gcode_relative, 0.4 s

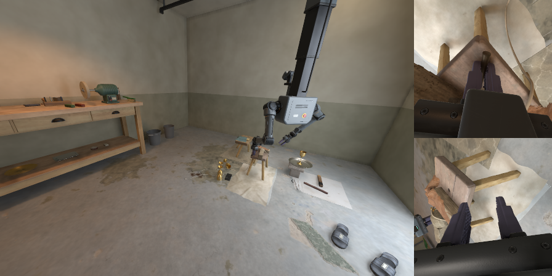R 369 -253 395, 19 64 -75, -4 -75 -66, 40. L 250 212 311, 0 0 -100, 100 -1 0, 9. Base. Camera -1270 1116 1156, 92 -16 -36, -16 -99 3

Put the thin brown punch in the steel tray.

T2 G91 G1 X0.2 Y0.2 Z18.1 A0.0 B0.0 C0.0 S0.5
